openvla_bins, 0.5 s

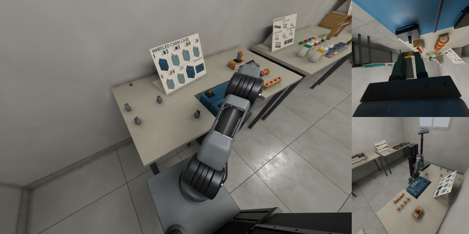R 509 -212 800, 65 23 72, -36 -74 57, 22. Base. Head -27 52. Camera 609, 0 -62 -79

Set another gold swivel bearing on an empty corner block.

145 131 150 128 128 128 0 128 128 128 128 128
